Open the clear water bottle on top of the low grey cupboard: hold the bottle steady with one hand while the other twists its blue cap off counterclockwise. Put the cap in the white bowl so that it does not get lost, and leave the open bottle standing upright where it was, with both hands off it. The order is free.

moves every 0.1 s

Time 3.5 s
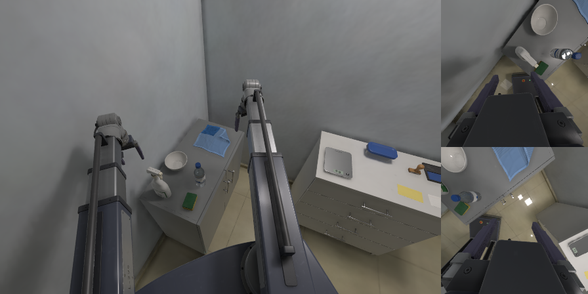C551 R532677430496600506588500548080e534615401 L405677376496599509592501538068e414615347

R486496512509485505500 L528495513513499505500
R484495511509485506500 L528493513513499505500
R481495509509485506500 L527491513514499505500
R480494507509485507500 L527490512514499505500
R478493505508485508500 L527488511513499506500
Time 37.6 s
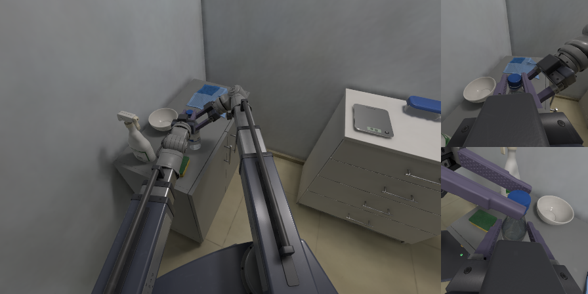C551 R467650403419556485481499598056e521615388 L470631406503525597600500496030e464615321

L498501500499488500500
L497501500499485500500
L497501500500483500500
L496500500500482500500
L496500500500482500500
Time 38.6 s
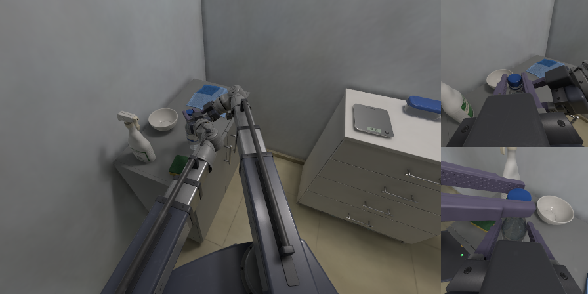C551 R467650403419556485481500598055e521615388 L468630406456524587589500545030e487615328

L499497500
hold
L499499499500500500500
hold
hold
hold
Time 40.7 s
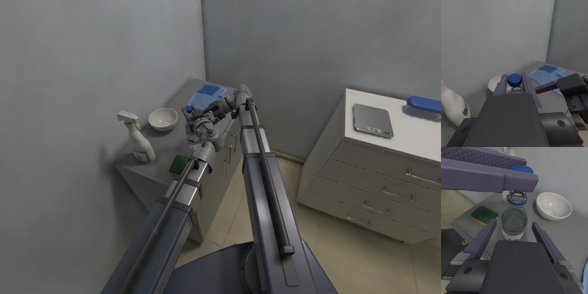C551 R475650404419556485481500598079e525615389 L467625406455516588589500546030e488615327

R531499505 L477492512503498501500
R524500504 L464497519501497500500
R515500503 L455502523499497499500
R508500501 L452508526497497498500
R505499501 L454513527494496497500
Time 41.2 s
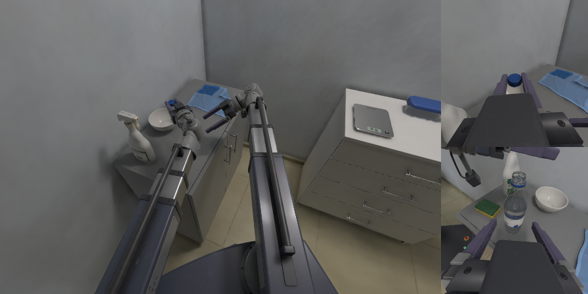C551 R484650406419556485481500598079e535615391 L446626418451518585586500550030e475615338

R505499501 L457520528491496495500
R505499501 L463527528489497493500
R504499500 L470533527486498491500
R503499500 L477536524484499490500
R503499500 L483537520484499490500
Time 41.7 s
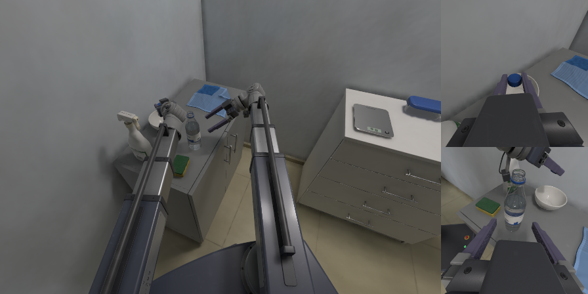C551 R487650407419556485481500598079e537615391 L430643432452544576584500554030e460615358

R503499500 L488536517483500490500
R503499500 L492535513483500489500
R503499500 L494533511484500489500
R502499500 L496531509484499489500
R502499500 L498528507484499490500
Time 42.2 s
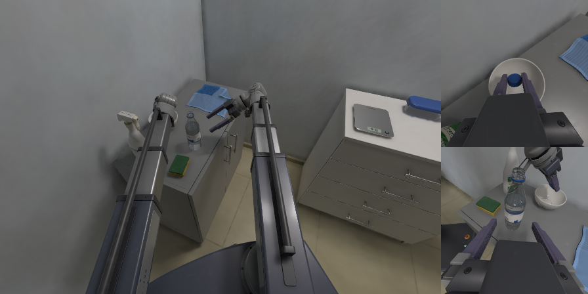C551 R488650407419556485481500598079e538615392 L426661439463573558584500555030e451615376

R502499499 L498523504486500491500
R502499499 L499517502489500493500
L500509501493500496500
hold
hold
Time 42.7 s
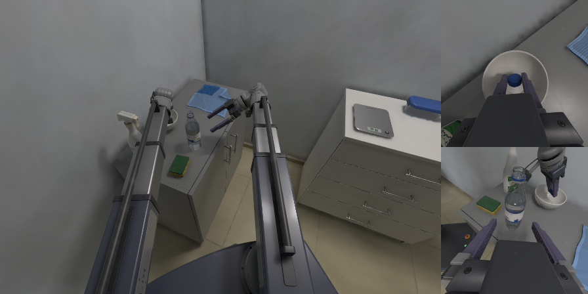C551 R489650407419556485481500598079e539615392 L426667440469583546584501554030e446615386

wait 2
R500500500 L499499499
R500504500e500505500 L500504499e499505499
R500512499e500513500 L500512499e499513499
R500520499e499520500 L500520500e499520501
R500524499e499522500 L499523500e499522501
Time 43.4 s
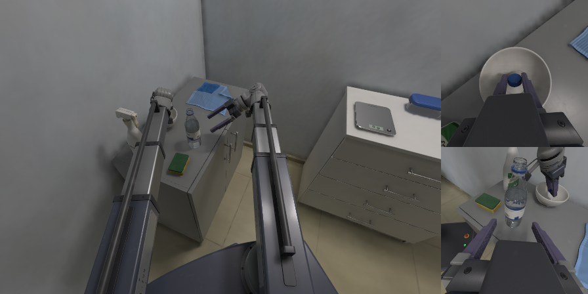C551 R489650407419556485481500598079e539615392 L426667440469583547584501554030e446615386

R500522499e500523500 L499522499e499523500
R499516499e500518500 L500516499e500518499
R500507500 L500507499
hold
R500498499
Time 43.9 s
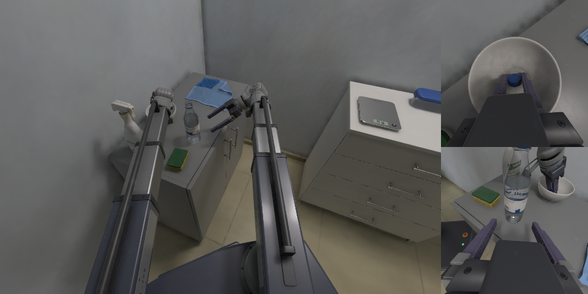C551 R489650407419556485481500598079e539615392 L426667440469583547584501555030e446615385

hold
hold
L500499500501500500514
hold
hold
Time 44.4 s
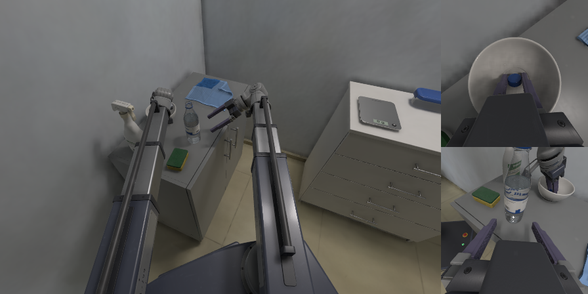C551 R489650407419556485481500598079e539615392 L426667440469583547584500555030e446615385

hold
hold
hold
hold
hold
R499497499 L499497499
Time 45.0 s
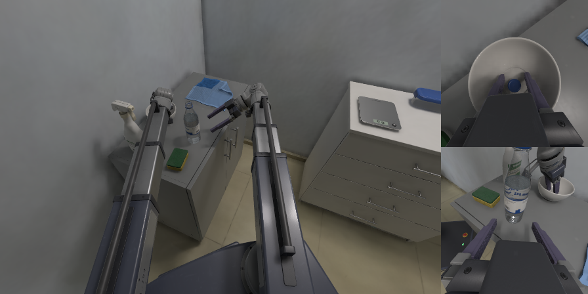C551 R489650407419556485481500598079e539615392 L426667440469583547584500554044e446615385

R499493499e499494500 L499493499e499494500
R500487499e500487500 L500487499e500487501
R500480500e500482501 L500480499e500482500
R500474500e501478501 L500474499e501478499
R500470499e502477501 L500470499e502477497
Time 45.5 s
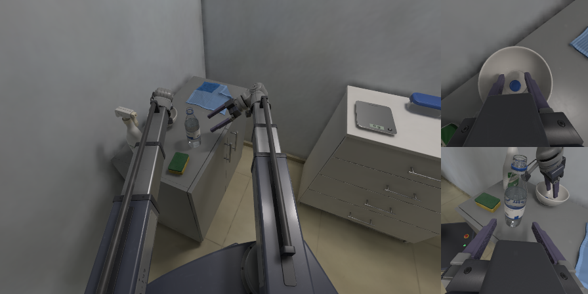C551 R489650407418555484481500598079e539616392 L426667440469582548584500555044e446616385

R500471499e502477500 L500471500e501477498
R499472499e501478500 L500471500e501478499
R499474499e500478500 L500473499e500478500
R500474499e500478500 L500473499e500478499
R500475499e500478501 L499474499e499478500
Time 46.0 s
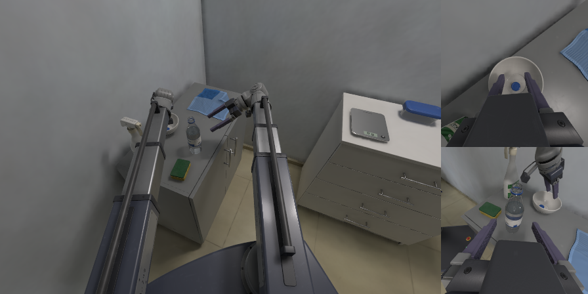C551 R489649407418555484481500598079e540616392 L426666440468582548584500554044e447616384

R500474500e500478501 L499473500e500478500
R499474500e500478501 L500473499e500478500
R499473499e500478500 L500473499e501478499
R500474499e500478500 L500473499e500478500
R500475499e500478500 L500474500e500478501
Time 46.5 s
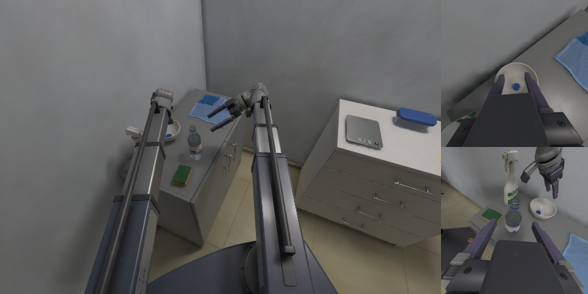C551 R489649407418555484481500598079e540616392 L426666440468582548584500555044e447616384

R500478499e499478500 L500477500e499478502
R499483499e498481500 L499482499e498481503
R499490499e499489500 L499490499499500499500e498489502
hold
hold
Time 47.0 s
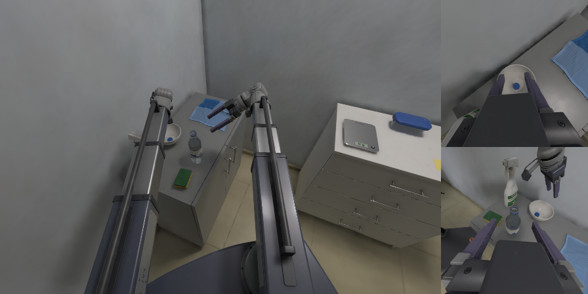C551 R489650407419556485481500598079e539615392 L426667440470583547584500555044e446615385

hold
hold
hold
hold
hold
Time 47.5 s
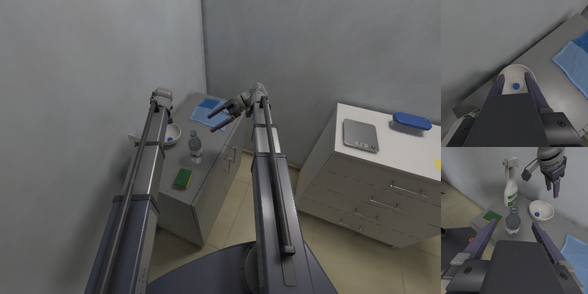C551 R489650407419556485481500598079e539615392 L426667440470583547584500555044e446615385

hold
hold
hold
hold
hold
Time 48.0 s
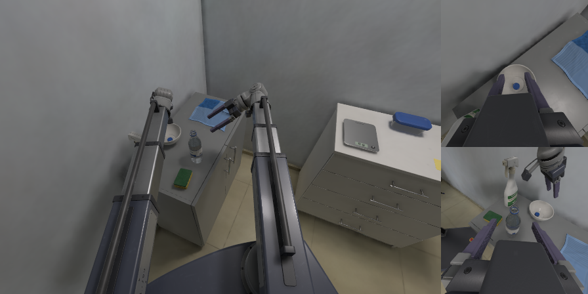C551 R489650407419556485481500598079e539615392 L426667440470583547584500555044e446615385

done
